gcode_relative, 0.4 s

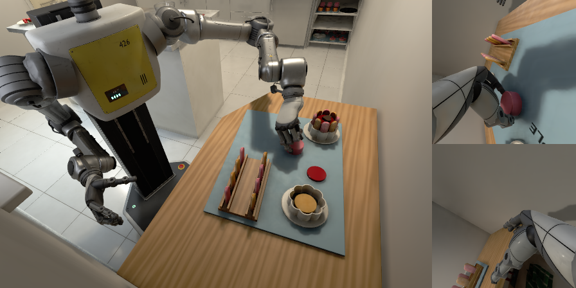R 357 -225 906, 81 59 4, 59 -81 -6, 104, tips 9 -10 133, 25 112 135, 7 113 135, -11 113 131. L 619 257 889, 49 2 -87, -8 100 -2, 36, tips 12 -11 134, 16 -80 136, 7 -47 77, -11 -43 69. Base. Camera 796 -245 1420, -52 46 -72, 73 67 -9

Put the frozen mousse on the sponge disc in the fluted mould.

T2 G91 G1 X-0.2 Y0.3 Z2.9 A0.0 B0.0 C0.0 S20.7
T2 M100 (index) 0.0 1.0 -0.4
T2 M100 (middle) 0.1 -0.6 -1.1
T2 M100 (ring) 0.0 -0.8 -1.3
